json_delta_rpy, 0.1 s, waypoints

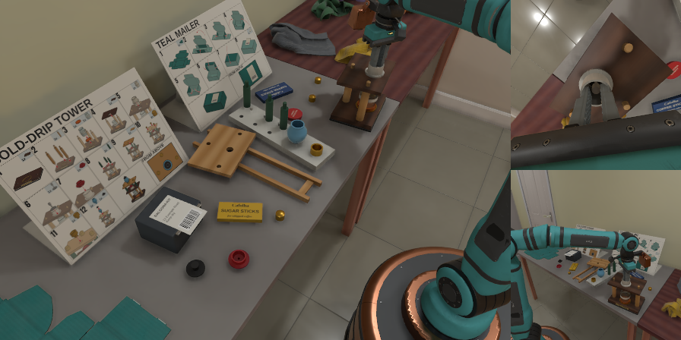R 557 -335 186, 0 0 -100, 50 87 0, 16. Camera 210 736 821, 42 -55 -72, -80 -60 0

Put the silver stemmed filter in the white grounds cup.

{"arm": {"position": {"x": 0.0, "y": 0.0, "z": 0.1}, "rotation": {"roll": 0.2, "pitch": -0.2, "yaw": -0.1}, "grip": 0.15}}
